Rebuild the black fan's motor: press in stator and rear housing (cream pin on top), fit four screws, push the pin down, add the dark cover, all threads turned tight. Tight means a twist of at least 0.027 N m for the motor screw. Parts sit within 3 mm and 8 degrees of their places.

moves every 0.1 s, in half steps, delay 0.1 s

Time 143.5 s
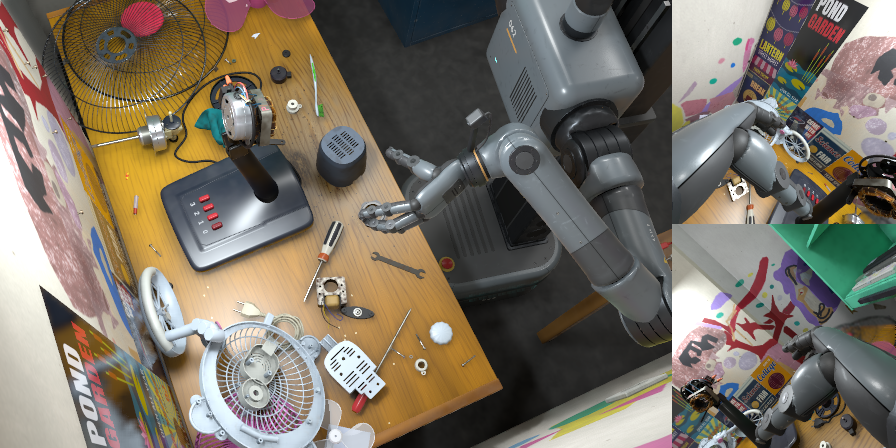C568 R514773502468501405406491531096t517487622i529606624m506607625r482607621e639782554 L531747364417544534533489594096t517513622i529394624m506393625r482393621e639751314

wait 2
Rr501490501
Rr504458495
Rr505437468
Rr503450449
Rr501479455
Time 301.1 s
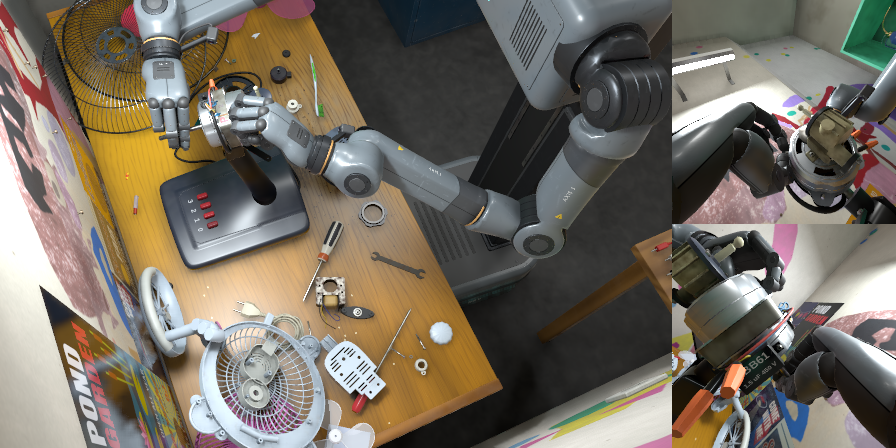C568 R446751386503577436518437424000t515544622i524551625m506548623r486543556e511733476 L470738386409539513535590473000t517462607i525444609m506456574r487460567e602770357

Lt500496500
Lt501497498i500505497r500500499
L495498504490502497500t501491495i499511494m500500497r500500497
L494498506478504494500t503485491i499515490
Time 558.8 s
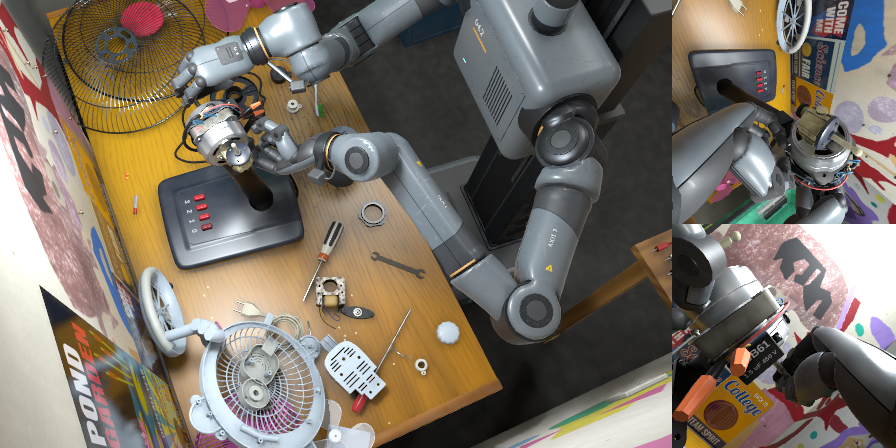C568 R448749406437577488435440454000t516543621i524550624m506549621r486543556e523794473 L476750390418485555527405513004t517468607i525440609m506456574r487460567e588754314

L501498503
L497496505
L495494509
L492496509
L491498506
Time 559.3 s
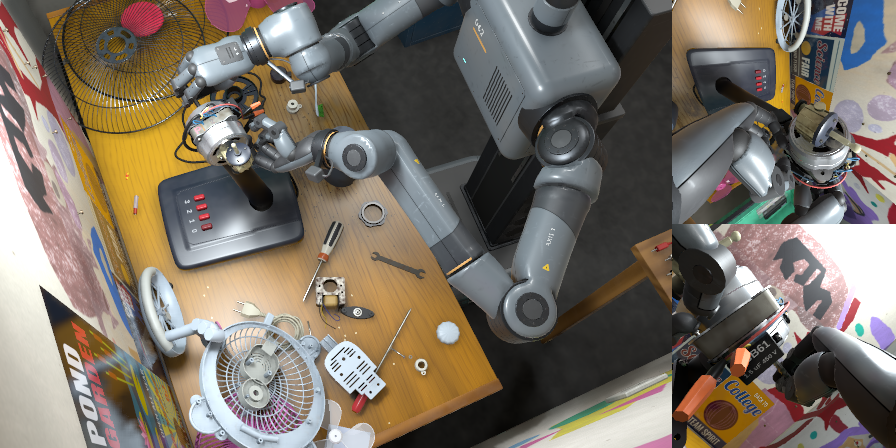C568 R448749406437577489435440454000t516543621i524550624m506549621r486543556e523794473 L474749391418485555526404513003t517468607i525440608m506456574r487460567e586755314

L492500505i500499501
L493502503
L496504502i500497502
L497506501i500496503
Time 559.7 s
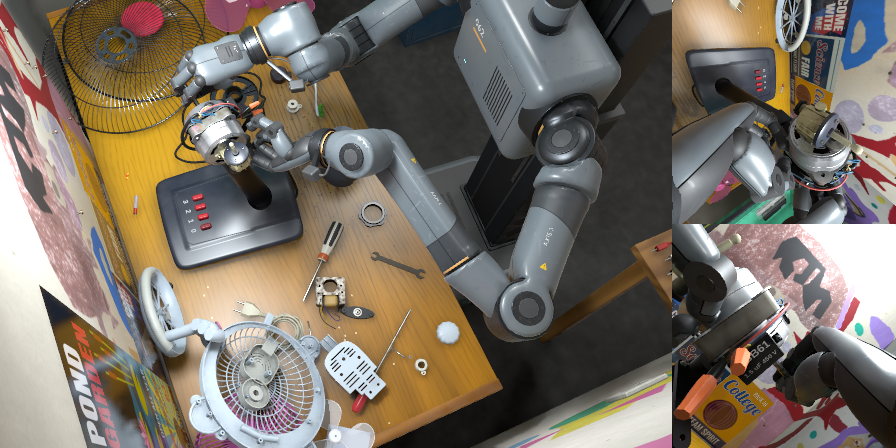C568 R447749406437577489435440455000t515543621i524550624m506549621r486543556e523794474 L473750391418485555526405514003t517468607i525442607m506456574r487460567e585755315

L497508501
L496510500i500495504
L496510500i500494504
L501508498i500493504
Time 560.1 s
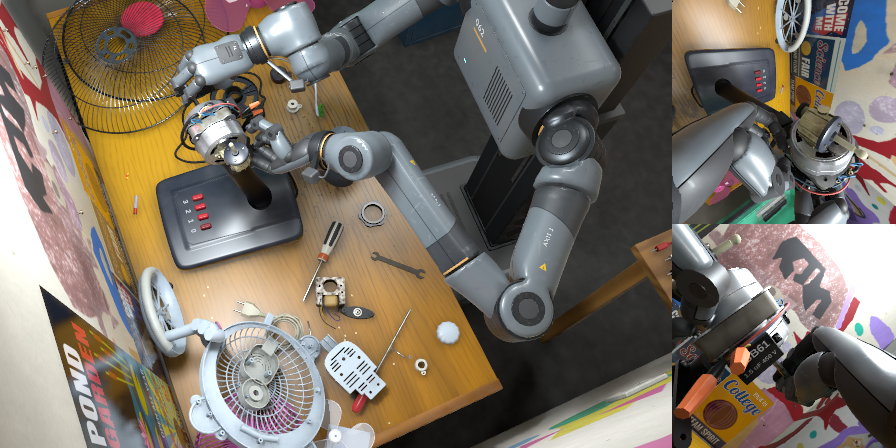C568 R448749406437577489435440455000t515543621i524550624m506549621r486543556e523794474 L473752390418485555527405514003t517468607i525442607m506456574r487460567e585756315

L508504498i501493504
L513498498
L514494499i500500501
L512496500i500503498
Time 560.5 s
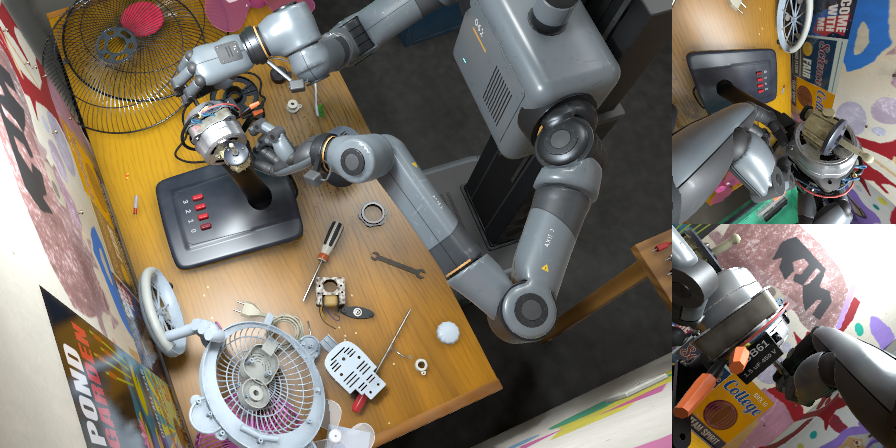C568 R448749406437577488435439455000t515543621i524550624m506549621r486543556e523794474 L475752390418485555527405513006t517468607i525436611m506456574r487460567e587756314

L505498499i500504498
hold
hold
hold
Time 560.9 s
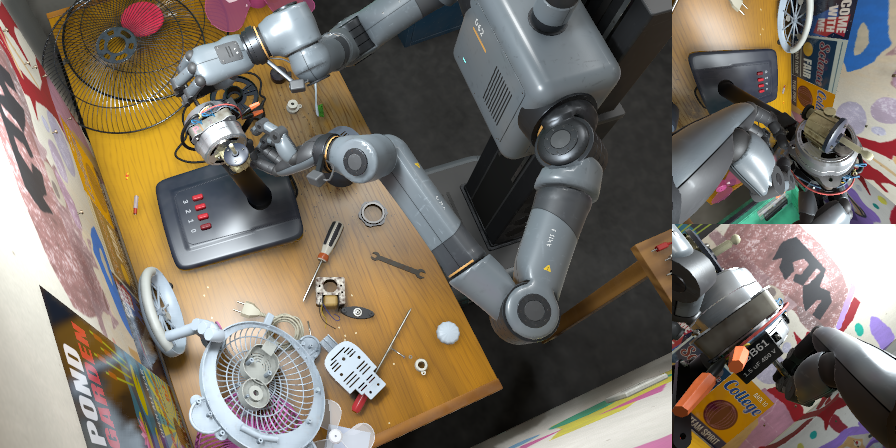C568 R448749406437577488435440455000t515543621i524550624m506549621r486543556e523794473 L475752390418485555527405513004t517468607i525439609m506456574r487460567e588755314

hold
L503498499
L504498498
hold
L504498500
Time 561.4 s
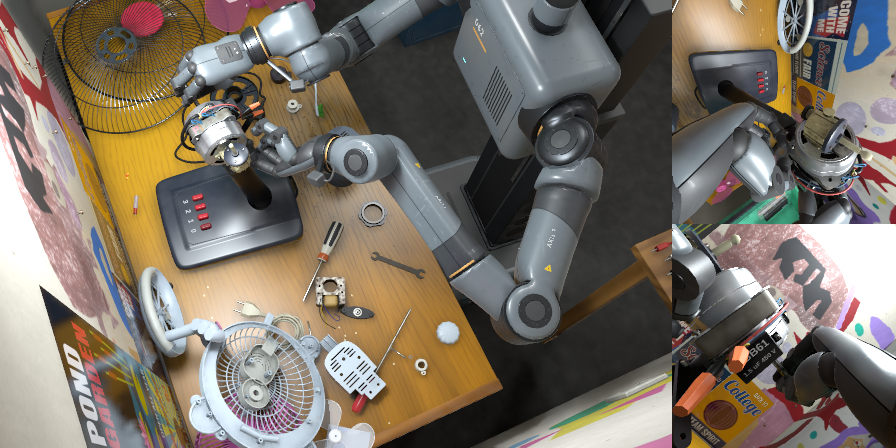C568 R448749406437577488435440454000t515543621i524550624m506549621r486543556e523794473 L475752390418485555527405513004t517468607i525439609m506456574r487460567e588755314

hold
hold
L500488500502502501500
L497478501503504502500
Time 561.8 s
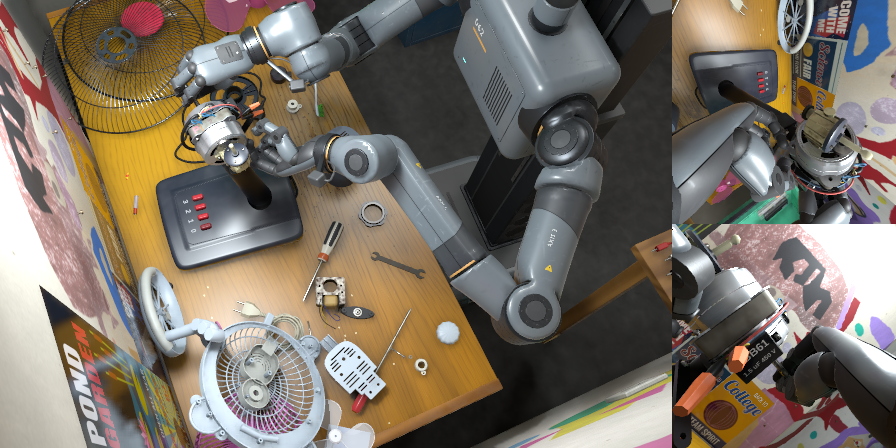C568 R448749406437577488435440454000t515543621i524550624m506549621r486543556e523794473 L475751390418485556527404513004t517468607i525439609m506456574r487460567e588755313

L493482503
L491492506
L492500505
L493500503500500500500i500499500
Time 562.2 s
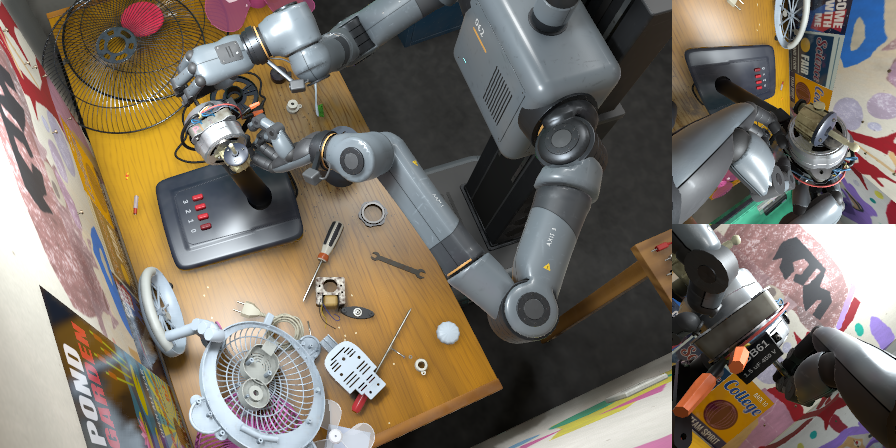C568 R448749406437577489435440455000t515543621i524550624m506549621r486543556e523794474 L474749391419484556527405512003t517468607i525441608m506456574r487460567e586754314

L495502501
L496504500
L497508501i500497502
L497510501i500496503
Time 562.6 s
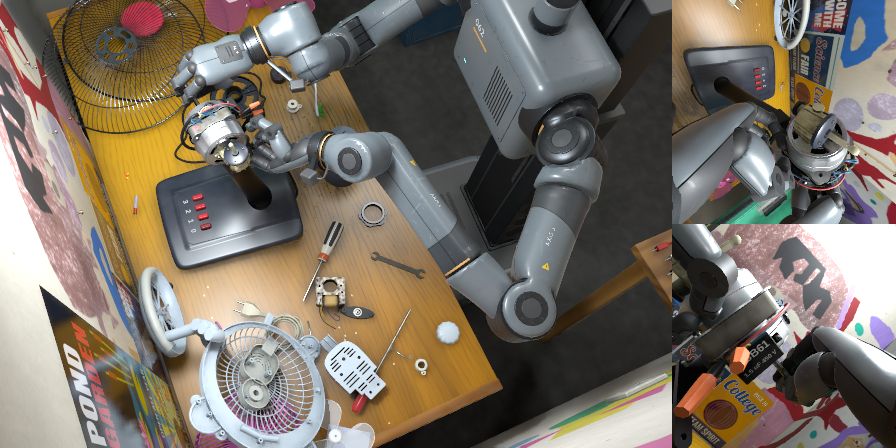C568 R448749406437577489435440455000t515543621i524550624m506549621r486543556e523794474 L473750390419484556527405512002t517468607i525442607m506456574r487460567e586755314

L497510501i500495503
L498512499
L502512497i501493504
L509512494i501491505
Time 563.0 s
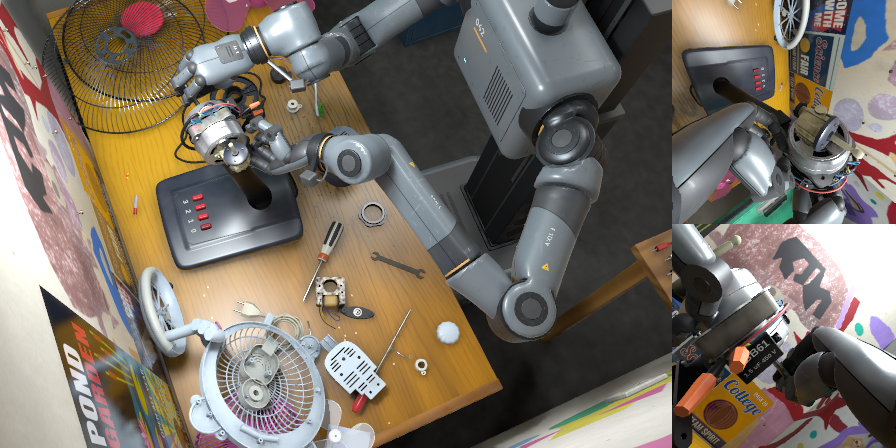C568 R448749406437577488435440455000t515543621i524550624m506549621r486543556e523794474 L473751390419484556527405512003t517468607i525440608m506456574r487460567e587755314

L514500497
L514494499i500499501
Li500503498
L504498500i500504498
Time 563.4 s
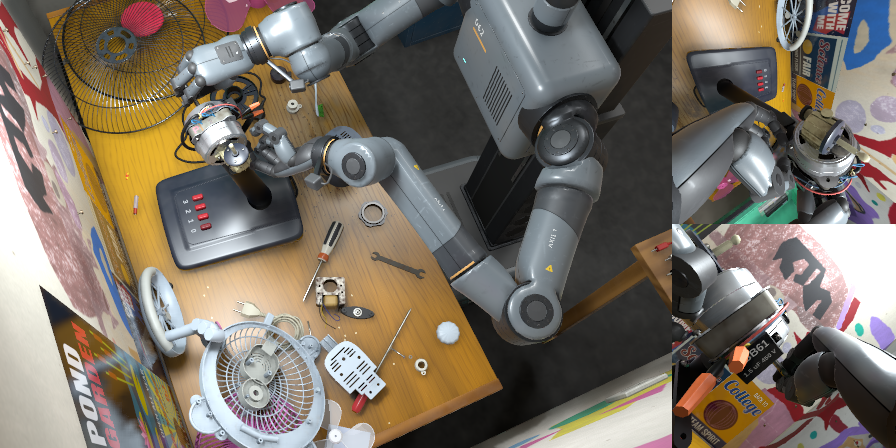C568 R448749406437577488435440454000t515543621i524550624m506549621r486543556e523794473 L475751390419484556527404512005t517468607i525436611m506456574r487460567e588755313

hold
hold
L500490500
L499482502
